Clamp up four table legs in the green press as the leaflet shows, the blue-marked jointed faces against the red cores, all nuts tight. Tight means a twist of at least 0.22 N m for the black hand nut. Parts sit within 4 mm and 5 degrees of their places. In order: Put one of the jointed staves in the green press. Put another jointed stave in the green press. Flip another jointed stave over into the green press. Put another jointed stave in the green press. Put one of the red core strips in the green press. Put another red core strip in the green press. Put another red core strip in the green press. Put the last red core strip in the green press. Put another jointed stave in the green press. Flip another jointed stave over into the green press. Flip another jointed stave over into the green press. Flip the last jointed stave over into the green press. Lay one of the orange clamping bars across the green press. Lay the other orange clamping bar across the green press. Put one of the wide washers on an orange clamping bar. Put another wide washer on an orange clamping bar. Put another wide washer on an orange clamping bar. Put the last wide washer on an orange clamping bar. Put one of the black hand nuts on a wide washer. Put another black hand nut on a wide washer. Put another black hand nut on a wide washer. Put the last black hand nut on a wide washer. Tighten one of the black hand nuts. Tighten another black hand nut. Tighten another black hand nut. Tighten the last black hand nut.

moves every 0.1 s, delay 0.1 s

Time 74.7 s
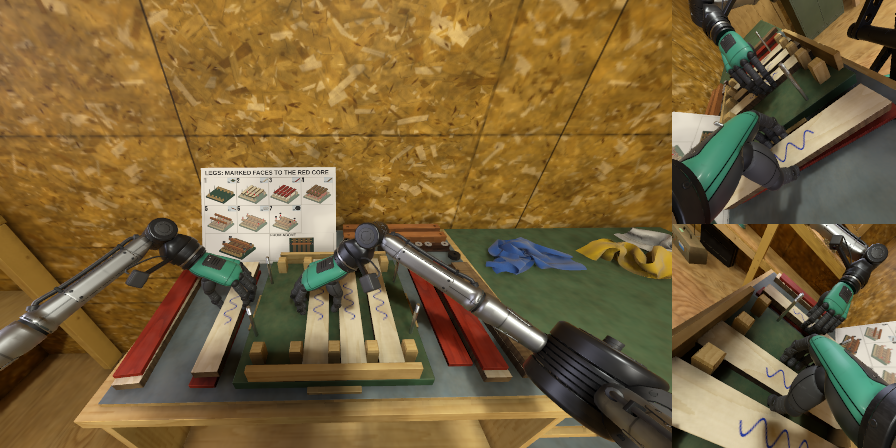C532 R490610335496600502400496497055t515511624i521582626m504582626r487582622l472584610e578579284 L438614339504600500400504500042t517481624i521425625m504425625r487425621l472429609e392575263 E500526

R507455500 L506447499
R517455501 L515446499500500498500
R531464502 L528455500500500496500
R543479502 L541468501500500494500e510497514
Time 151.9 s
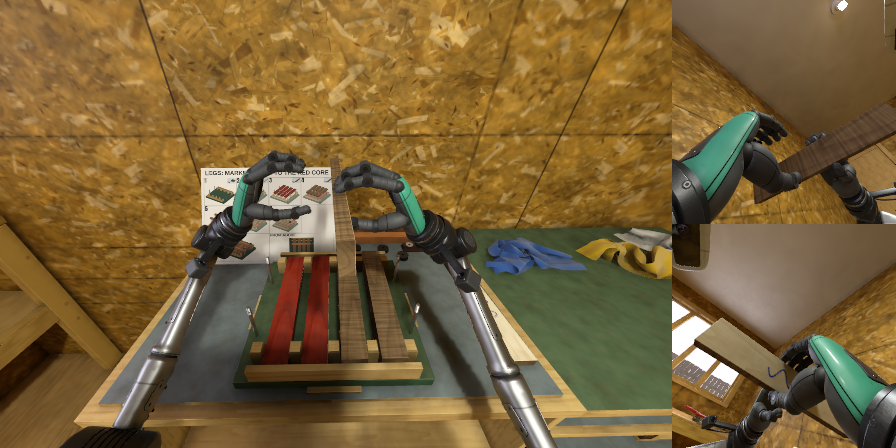C532 R503541326400502499498400498041t516517625i521574625m504574625r488574621l472569609e567606260 L485541337600492501508600500061t515491624i521416626m504415626r487415622l472413609e430602265 E500526

hold
hold
hold
hold
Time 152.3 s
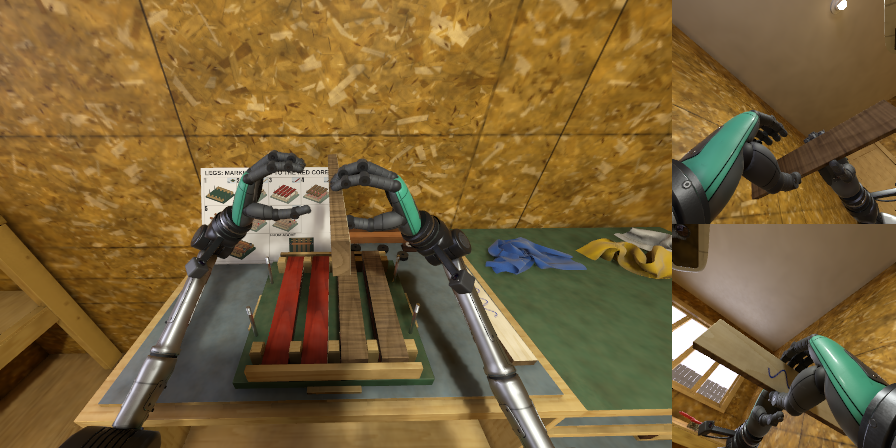C532 R502540326400500499500400498042t515517624i521573625m504574625r488574621l472569609e567606260 L485541337600492501508600500061t515491624i521416626m504415626r487415622l472413609e430602265 E500526

hold
L507501500501499500500
L514501500502498499500
L522501500
L526500500501498500500
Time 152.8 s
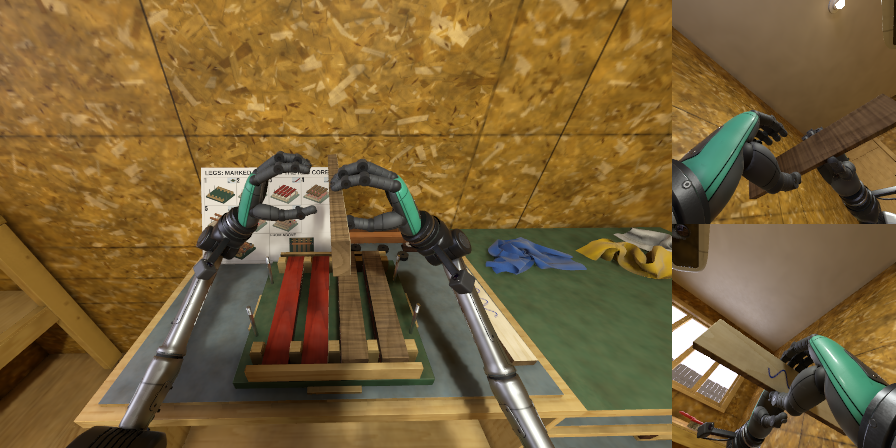C532 R502540326400500499500400498042t515517624i521573625m504574625r488574621l472569609e567606260 L490542338600491503509600502061t515491624i521416626m504415626r487415622l472413609e433603265 E500526

L524499500
L518498500
L509498500
hold
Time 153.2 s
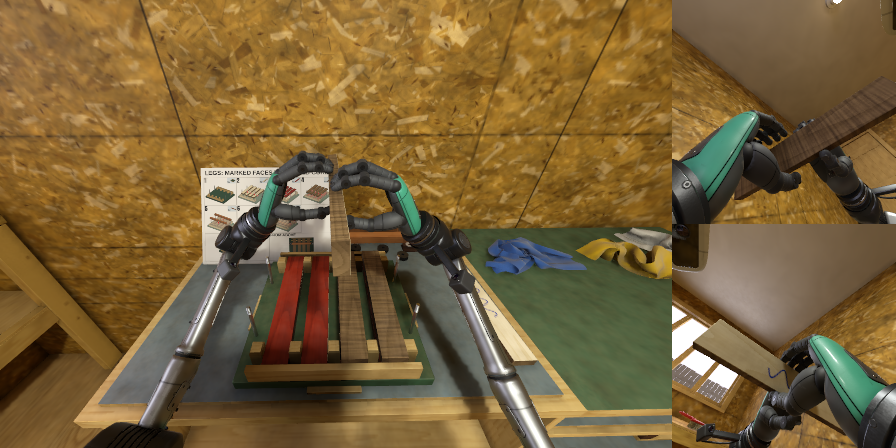C532 R502540326400500499500400498042t515517624i521573625m504574625r488574621l472569609e567606260 L497541338600491504508600503061t515491624i521416626m504415626r487415622l472413609e437603266 E500526

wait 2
L500500499
Lt500496500i500502500m500503500r500503500l500502500
Lt500494500i500505500m500505500r500505500l500504500
Lm500505500r500505500
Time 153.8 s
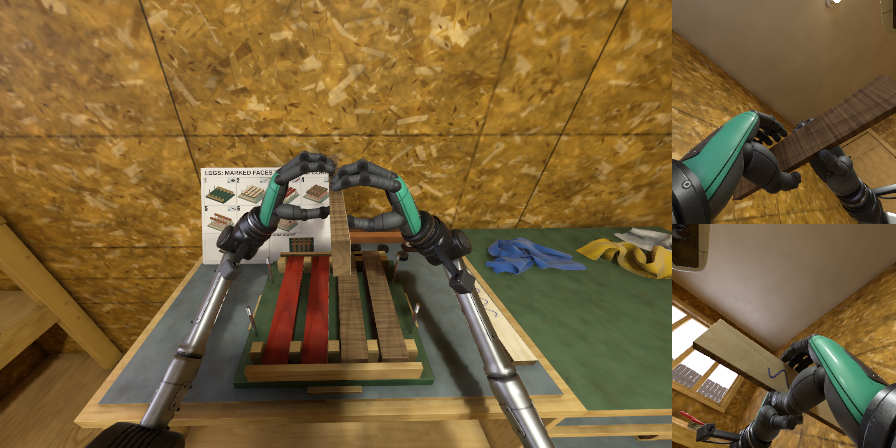C532 R502540326400500499500400498042t515517624i521573625m504574625r488574621l472569609e567606260 L497541338600492504508600503055t515488624i521418626m504418626r487418622l473416610e437603266 E500526

Lt500495500i500505500m500505500r500505500l500503500
Lt500496500i500505500m500505500r500505500l500504500
Lt500496500i500505500m500506500r500505500
Lt500501500i500505500m500501500r500505500l500503500
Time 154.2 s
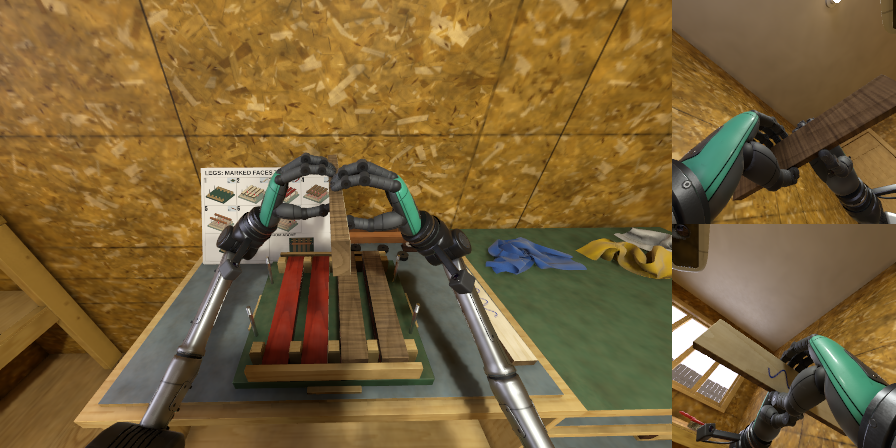C532 R502540326400500499500400498041t515517624i521573625m504574625r488574621l472569609e567606260 L497541338600491504508600503046t515484624i521423626m504423626r487423622l472420610e437603266 E500526

Lt501485498i500507499m500504499r500502499l500506500
Lt502468492i500515497m500508498r500504499
Lt504456484i499521494m500512496r501506499
R500499500501500500500 Lt504458485i499522494r501506499
Lt504457484i499524493m500515496l500503500
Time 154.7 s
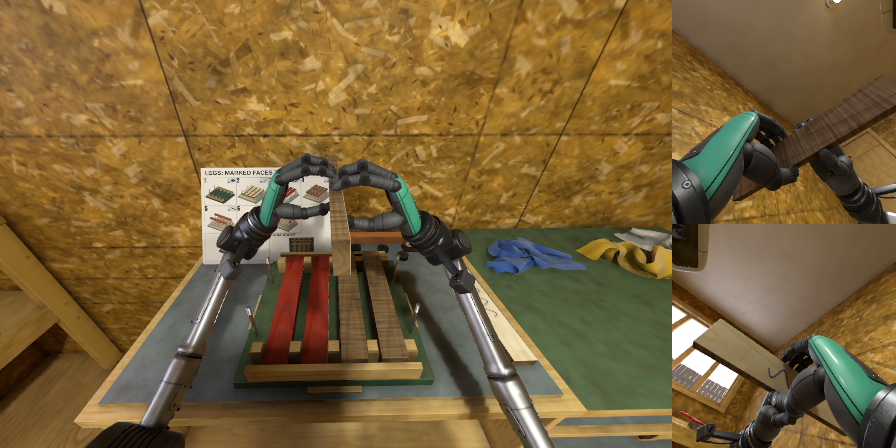C532 R502540326400500499500400499041t515517624i521573625m504574625r488574621l472569609e567606260 L497541338600492504508600503042t515481624i521425625m504424625r488424622l472426610e437603266 E500526

hold
hold
R500499499
Rt502544484r501495500
hold
hold
L499499500
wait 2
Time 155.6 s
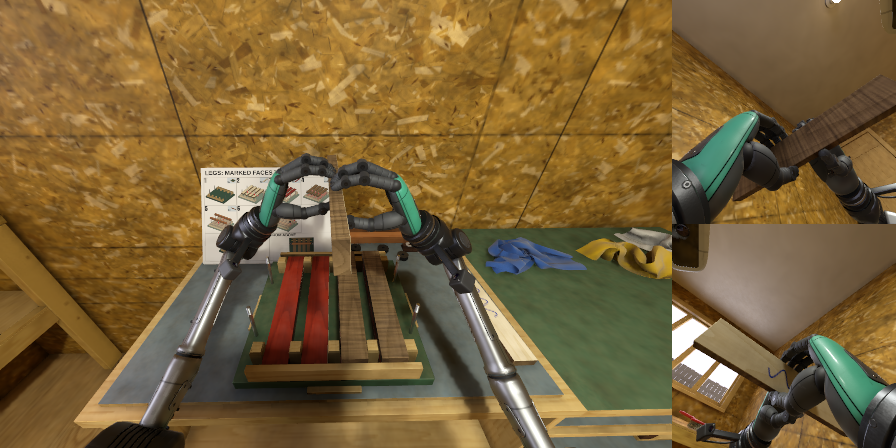C532 R502540326400500499500400498041t515517624i521573625m504574625r488574622l472569609e567606260 L497541338600492504508600503042t515481624i521425625m504425626r488424622l472429610e437603266 E500526

hold
Rt500524495i499487497m501493498r500497499
Rt501500500i500499500m500499500r500499500
Rt500499500i500501500m500501500r500501500l500501500
Rt500499500i500502500m500502500r500502500l500502500
Rt500499500i500502500m500502500r500503500l500503500
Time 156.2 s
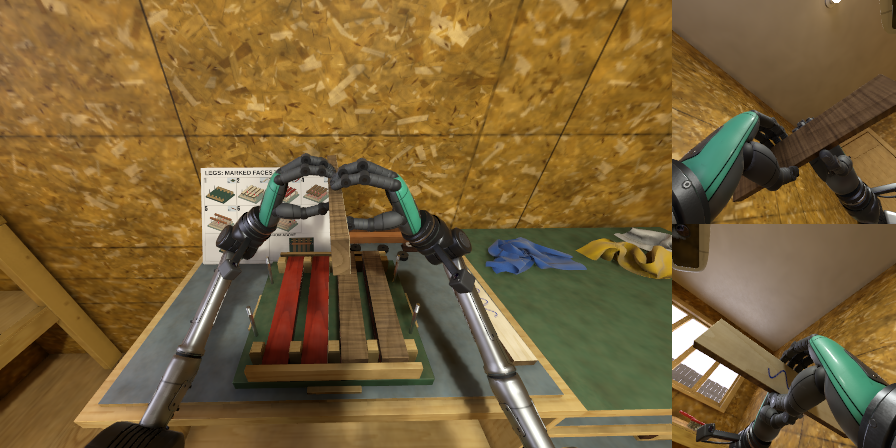C532 R502540326400500499500400498046t515514624i521575626m504575625r488575622l472569609e567606260 L497541338600492504508600503042t515482624i521425625m504425626r488425622l472429610e437603266 E500526

Rt500499500i500502500m500503500r500503500l500504500
Rt500494500i500507500m500508500r500508500l500513500
Rt500496500m500506500r500506500l501510500
R500500500t500498500i500504500m500503500l501507500
Rt500501500l500504500
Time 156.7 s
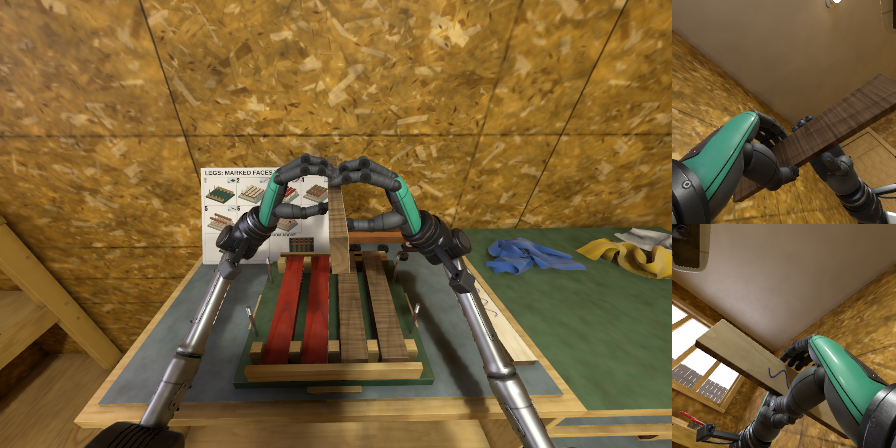C532 R502540326400500499500400498057t515510625i521582626m504582625r488582622l472581609e567606260 L497541338600492504508600503042t515482624i520425625m504425626r488425622l472429610e437603266 E500526

R506500500 L496500499
R516501500t500501500l500501500 L487502499500500501500
R528504502500500498500t500501500 L481506501500500506500e479496500
R538507504500500494500 L481510502500500513500
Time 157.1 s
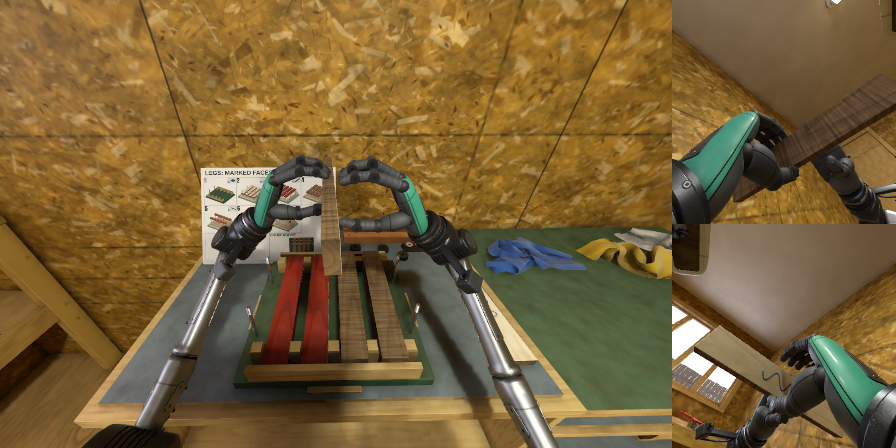C532 R506540326400500499500400498057t515511624i521582626m504582625r488583622l472585609e568606260 L494542338600493504507600503042t516482624i520425625m504425626r488425622l472429610e436603265 E500526

R542511508500500489500 L485513503499501517500
R540514510500500484500e538483505 L489515504499500519500
R537517511500500481500 L491515504499500520500
R535518511500500481500 L491515504499500520500
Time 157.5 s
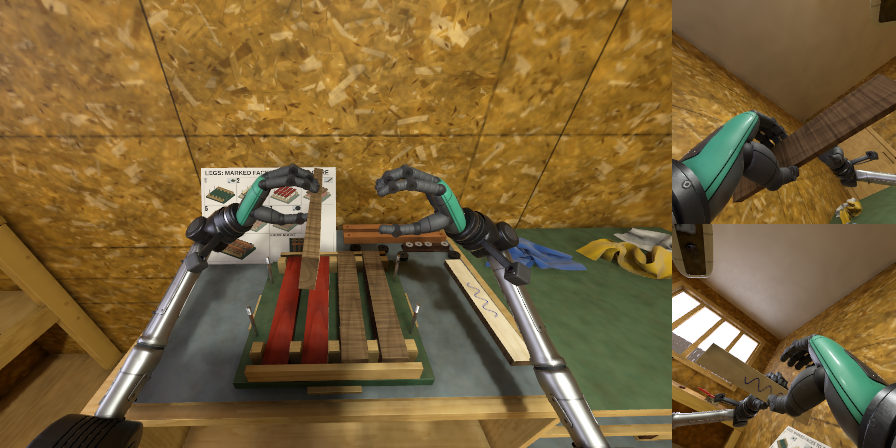C532 R523546330402517500483402498056t515511624i521582626m504582625r488583622l472585609e580602260 L488549339598517504483599502042t516482624i520425625m504425626r488425622l472429610e424599267 E500526

R533518512500500481500 L490515504499500520500
R532518512500500481500 L490515504500499520500
R533518512501500480500 L491515504500499519500
R534518511501499480500 L492515504499500519500t503456483m501514496r500505499
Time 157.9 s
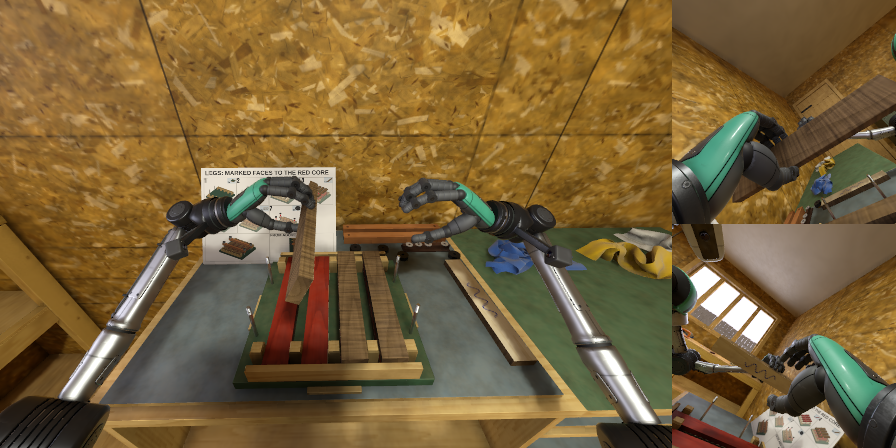C532 R537555334410543500457410498056t515511624i521582626m504582625r488583622l472585609e592593263 L484557341590544504456590501042t516482624i520425625m504425626r488425622l472429610e414592269 E500526

R534518511500500481500 L492516504499500520500e482480506
R533519512500500481500 L492516504499500520500
R532518512500500480500 L491516503499500520500
R532518512500500480500 L492515503499499519500
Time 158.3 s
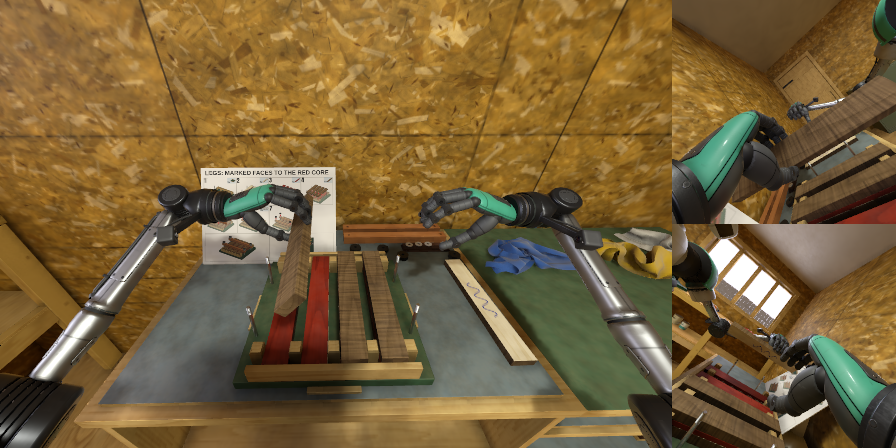C532 R551563339424565499435424498056t515511624i521582626m504582625r488583622l472585609e599584267 L480564343574567503433574500042t516482624i520425625m504425626r487425621l472429610e408585271 E500526

R532518511501500481500 L492515504500499520500
R532518511501500481500e509476508 L493516504500500520500
R533518512500500480500 L493516504499500520500
R533519512500500480500 L493518504499500519500
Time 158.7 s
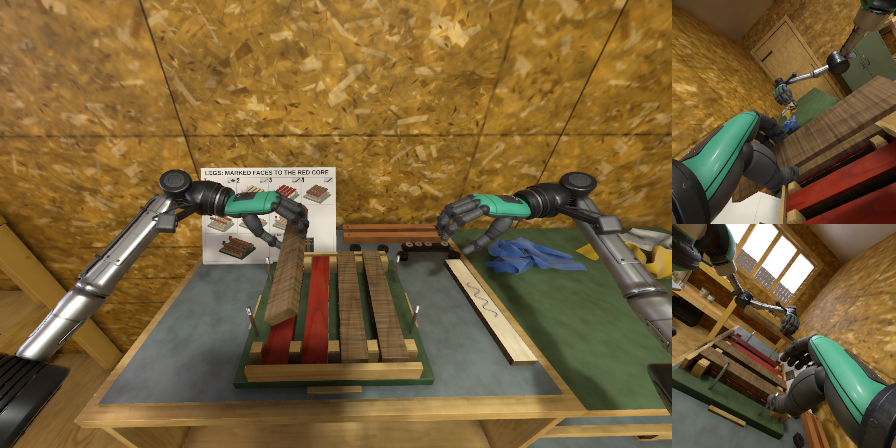C532 R565572344444583499417444497056t515511624i521582626m504582625r488583622l472585609e602574271 L476572344553585503415553499042t516482624i520425625m504425626r487425621l472429610e405578274 E500526

R532519512501500481500 L492523504499500519500
R531519511501500481500 L492530504499500519500
R531520511500500481500 L494536503500499516500
R531522512500500480500 L497540502500499511500
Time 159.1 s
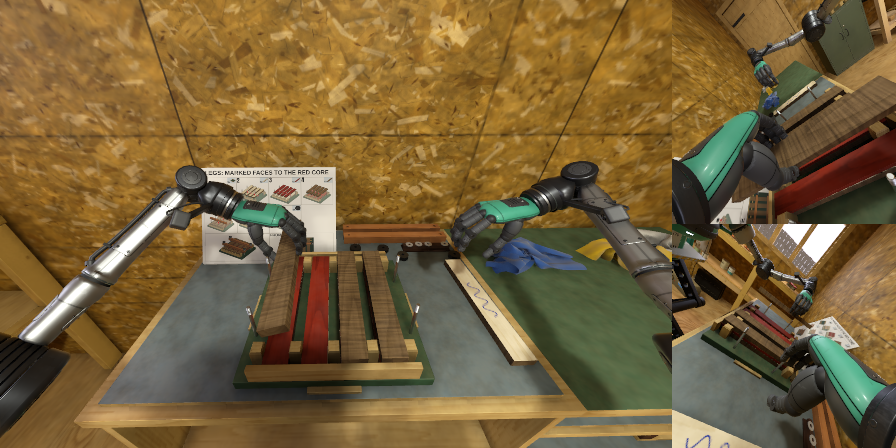C532 R581582349472596499404471497056t515511624i521582626m504582625r488583622l472585609e602564276 L472585346526596501404526498042t516482624i520425625m504425626r487425621l472429610e404573277 E500526

R529528511501500482500 L498536501500500506500e499506496
R525537509501500484500 L499525500e499504496
R518544506501500488500 L499513500
R509544504
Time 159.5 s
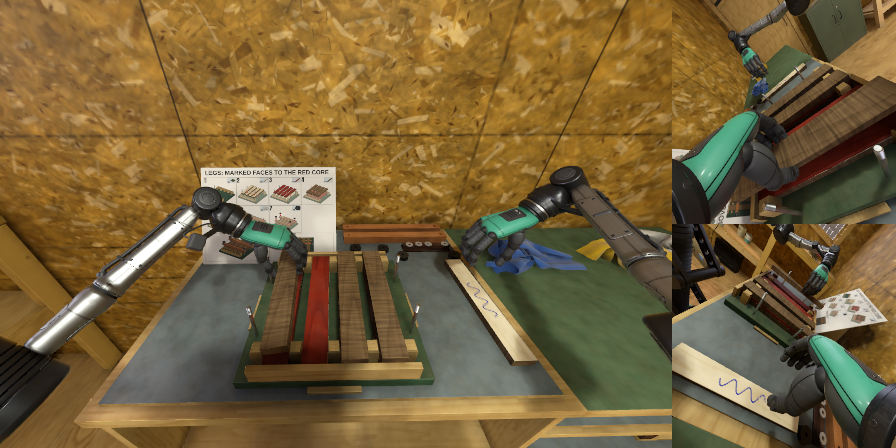C532 R592594353492600499400492497056t515511624i521582626m504582625r488583622l472585609e601561279 L471597346521598501402521498042t516482624i520425625m504425626r487425621l472429610e404575276 E500526

R503539501 Lt502457483
R501527500
R500515500
L500499499
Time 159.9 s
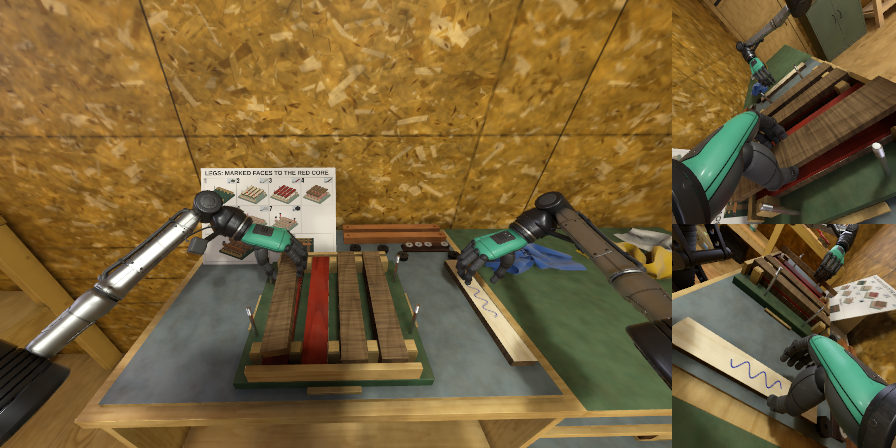C532 R593608353495600500400495497056t515511624i521582626m504582625r488583622l472585609e599564279 L471598346521598501402521498042t515481624i520425625m504425626r487425621l472429610e404576275 E500526

L500499499
hold
hold
hold
R500507498501500499500 L501500500498502500500
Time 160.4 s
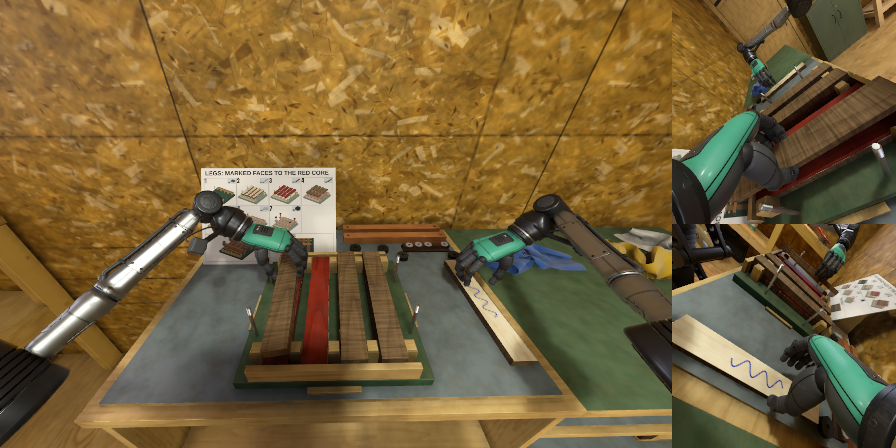C532 R593609354495600500400495497056t515511624i521582626m504582625r488583622l472585609e599565279 L471598346521598502402521498042t515481624i520425625m504425626r487425621l472429610e404576275 E500526

R500515496 L501502500497504500500
R501520497501500500500 L501505500497503500500
R501519499 L500508500
R500516499 L500511500499500500500
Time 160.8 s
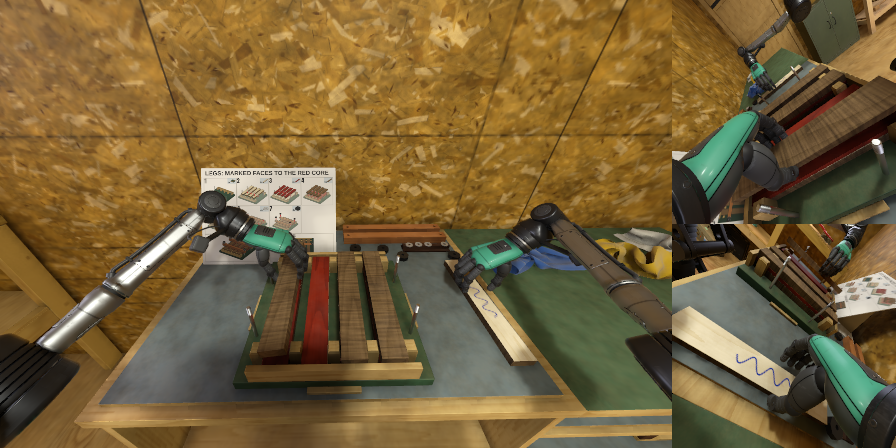C532 R593615353496600501400496497056t515511624i521582626m504582625r488583622l472585609e599567277 L471599346521598498402521501042t515481624i520425625m504425626r487425621l472429610e406576277 E500526

R499511499 L499510500
L497506499
R500501500 L495502499500500501500
L498502499501500507500
